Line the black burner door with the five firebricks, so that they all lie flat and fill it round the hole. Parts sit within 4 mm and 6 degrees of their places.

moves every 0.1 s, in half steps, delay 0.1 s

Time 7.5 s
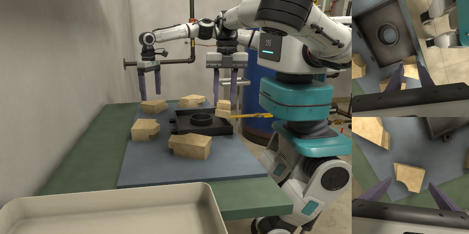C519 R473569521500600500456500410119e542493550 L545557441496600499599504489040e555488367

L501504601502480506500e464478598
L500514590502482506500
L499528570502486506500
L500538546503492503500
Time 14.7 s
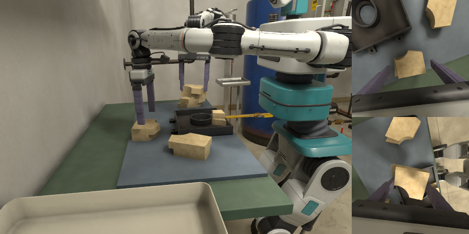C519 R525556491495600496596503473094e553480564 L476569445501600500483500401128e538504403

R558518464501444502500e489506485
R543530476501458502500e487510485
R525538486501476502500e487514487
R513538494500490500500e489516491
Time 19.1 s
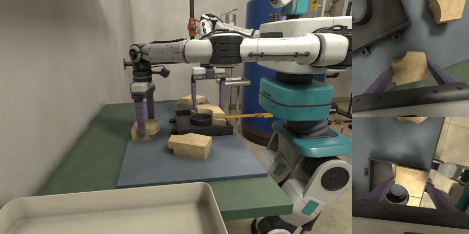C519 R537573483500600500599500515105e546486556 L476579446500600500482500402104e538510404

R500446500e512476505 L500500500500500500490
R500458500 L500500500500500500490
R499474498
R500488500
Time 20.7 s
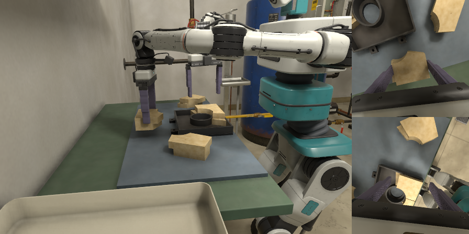C519 R534563497501600500595499531122e554485569 L481567446500600500495500400104e539503399

R480516599500466500500e549532573 L585448508503434501500e519466443
R478516600501466502500e551532566 L589470509504430501500e521476447
R478514595501466502500e551530555 L591484508504430499500e520482451
R483512583503470501500e543524543 L591492508504430499500e520484458
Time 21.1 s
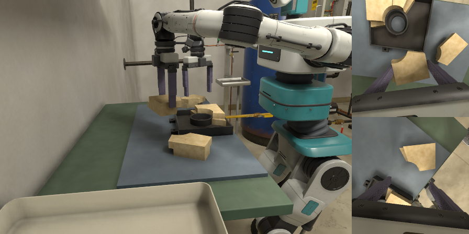C519 R529566519500600499584500555122e565492586 L498556448497600501541502409104e543496386

R486512568503476501500e535518531 L591494508504430499500e519484462
R490508547500482500500 L591496508504428499500e519484467
R493504530500490500500 L590498506504430499500e517484474
R496502514 L587502508506434498500e517480480
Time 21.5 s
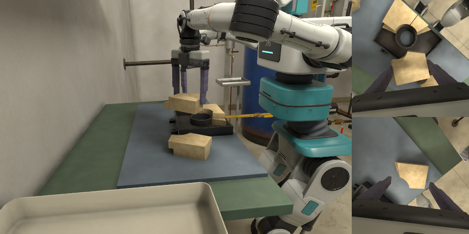C519 R526569534500600499572501570122e573497593 L518556449496600503583505444104e547492377

R499500503503498501500 L580508508506438498500
L563520507504450499500
R502500499500500500500 L546532504501464497500
L526536502501478497500
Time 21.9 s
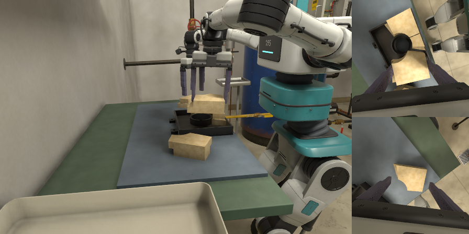C519 R525569536500600500570500571122e574497594 L535559451495600504599506486104e550490374

L511534503502490499500
L504526501
L502514499
hold
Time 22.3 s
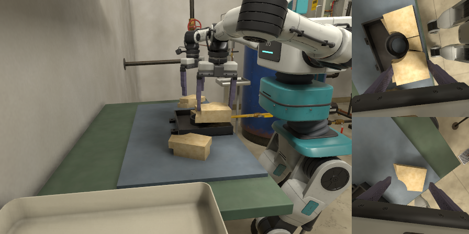C519 R525569536500600500570500571122e574497594 L539567451495600505600505497104e549493373

hold
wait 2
L501496502
L501500502498500501500
L499504503
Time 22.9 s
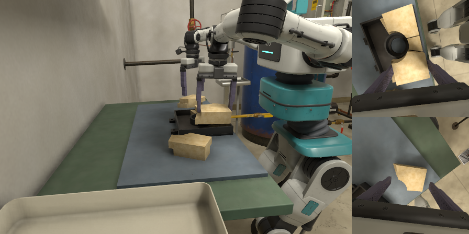C519 R525569536500600500570500571122e574497594 L539568451495600505600505497104e549494373

L499506503
L500506500
L503504497
L507500496
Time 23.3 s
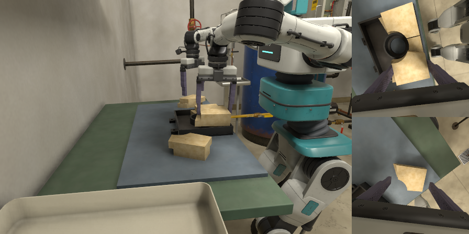C519 R525569536500600500570500571122e574497594 L539570451495600504600505497104e548495374

L507500496497500499500
L503502497497500497500
L502506499494500496500e494498513
L500508500494500496500e492500515
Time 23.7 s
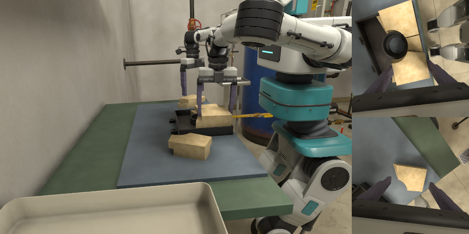C519 R525569536500600500570500571122e574497594 L539571451497600503600503497104e548495374

L500508500496500495500e494500514
L500506500496500495500
L500506500
L500506500
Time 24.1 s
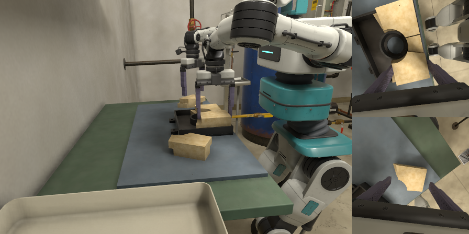C519 R525569536500600500570500571122e574497594 L539574451501600500600499497104e547496377

L500506500
L500506500
L500506500
L500506500
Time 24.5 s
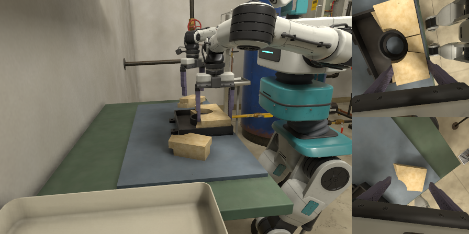C519 R525569536500600500570500571122e574497594 L539577451500600500600500497104e546497377

L500504500
hold
hold
R500510500 L500504500500500500511
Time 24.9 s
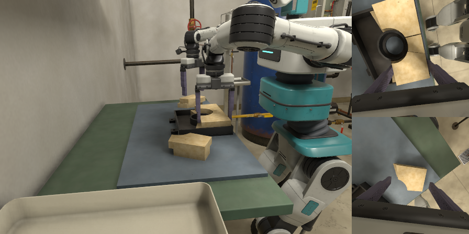C519 R525569536500600500570500571122e574497594 L539577451500600500600500497104e546498378

R501520502 L500502500
R501530502
R499534503
R501534502
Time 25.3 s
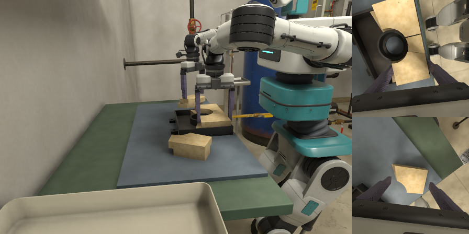C519 R525574536500600500570500571122e573499594 L539577451500600500600500497114e546498378

R500528500500500500460 L502498499
R499516498500500500460 L502490499
R498506501500500500460 L500480500
R500502500 L500466500
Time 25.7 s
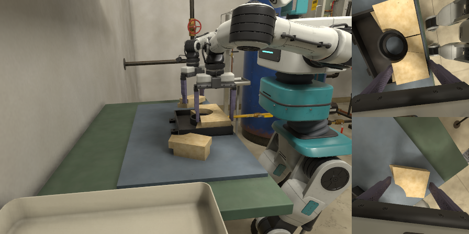C519 R525579536500600500570500571122e573501594 L539576451500600500600500497115e546497377

R500500500500500500460 L500452500
R500500500500500500460 L498444501
R500500500500500500490 L500446500e509468501
R500500500500500500490 L500460500
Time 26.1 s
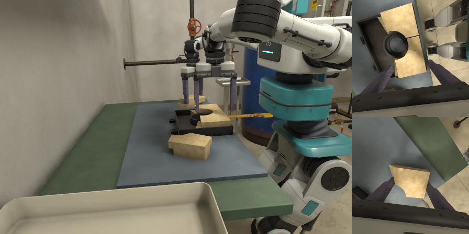C519 R525579536500600500570500571098e573501594 L539565451500600500600500497115e547493377

R500500500500500500490 L500474500
L500488500
hold
hold
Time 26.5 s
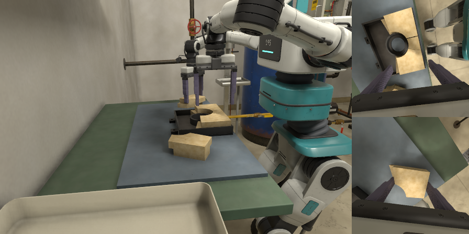C519 R525579536500600500570500571098e573501594 L539561451500600500600500497115e549489377

L500500500
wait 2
R500488500 L496502493500490500513
R499476498 L490502482500478500500
R496450487501496502500 L483504468500460500500
R495430470500488500500 L478508452500442500500
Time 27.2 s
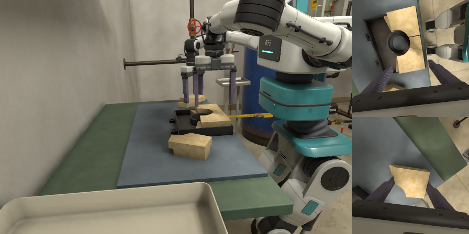C519 R525578536501600499570500571098e573500594 L538561450500600500600500505115e549490375

R489416447500476500500e468458466 L473510442501428502500e528500455
R484416425498466501500e455452452 L468512435500418500500e531500454
R482432405497458499500e442460437 L465512431500414500500e530504457
R480454393497454499500e436470424 L465512431500412500500e529506459
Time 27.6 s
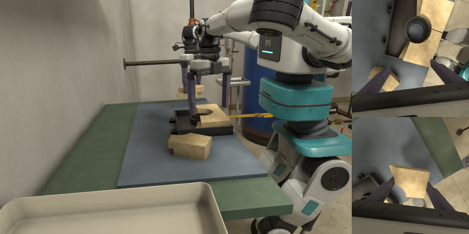C519 R523560523502600499554500584098e563491583 L531563436500600500578499562128e556491363

R478476387496452499500e436480418 L465512431500412500500e529508465
R477490390496450499500e441492414 L465512431498412501500e527508466
R478500392496452499500e447500414 L466512433498414501500e526508469
R479508397494456500500e455506418 L468512435500416500500e525508473
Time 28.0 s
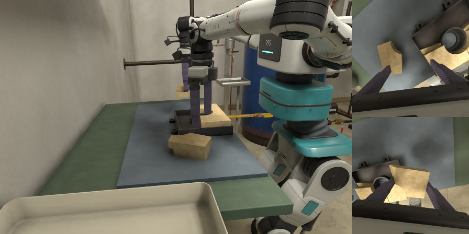C519 R518556498504600498519501598098e549488564 L523566420500600500522500598128e563492356

R484520417496464501500e466514433 L470510440500422500500e522508476
R487530441496472501500e476518451 L475508449498434501500e515506482
R491538467496484501500e485520473 L482506464498454501500e511504488
R496538487498494501500e491520490 L489504478500472500500e506502494
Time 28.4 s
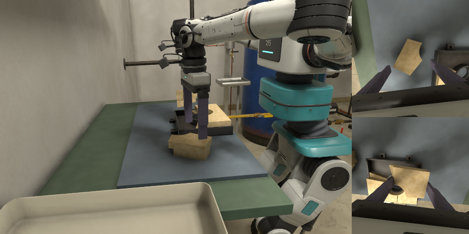C519 R515560482506600496494504600098e543491553 L517568409500600500471500596128e566494352

R499528496e495514497 L495502491500488500500
R500516500e498508501 L499500498
Re501502502
hold
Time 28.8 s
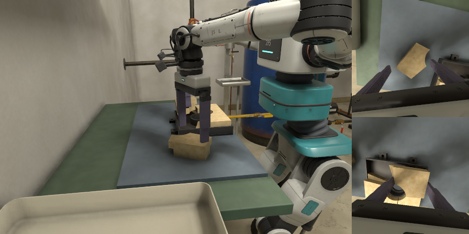C519 R514567480506600496491505600098e542495551 L516569406501600500459500591128e567494351

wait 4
L502500499
hold
hold
hold
R503500501
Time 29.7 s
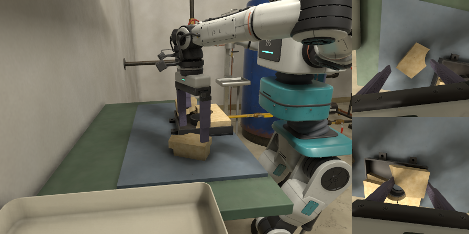C519 R514568480506600496492505600098e542495551 L516569406500600500460500591128e567494351

R503502501498498501500
R502506499
R500506500
R498504501
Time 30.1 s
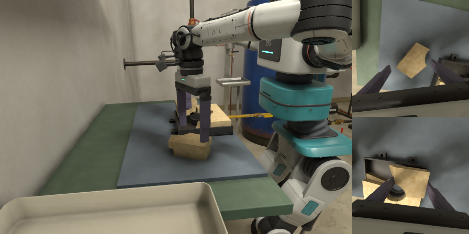C519 R515569481506600495491506599098e542496552 L516569406500600500460500591128e567494351

R495500504
R496502506503500501500
R497504503504500505500
R500506500504500507500
